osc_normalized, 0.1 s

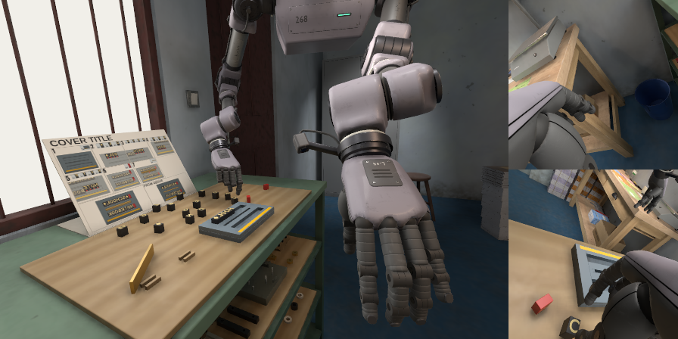R 146 -297 66, 1 0 -100, 83 56 1, 17, tips 15 24 124, 22 69 126, 5 43 74, -11 40 66, -27 38 59. L 621 -38 104, 0 0 -100, -100 0 0, 96, tips 15 12 123, 26 -105 124, 5 -106 125, -16 -106 122, -40 -102 103. Base. Camera 890 -128 292, -97 -12 -21, -12 99 -5

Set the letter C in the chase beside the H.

[-0.003, -0.002, -0.005, 0.002, 0.000, -0.007, 0.65, 0.000, 0.000, 0.000, 0.000, 0.000, 0.000, 0.000, 0.000, 0.000, 0.000, 0.000, 0.000, 0.000, 0.000, 0.000, 0.000, 0.000, 0.000, 0.000, 0.000, 0.000, -1.00, 0.000, 0.000, 0.000, 0.000, 0.000, 0.000, 0.000, 0.000, 0.000, 0.000, 0.000, 0.000, 0.000, 0.000, 0.000, 0.000, 0.000, 0.000]
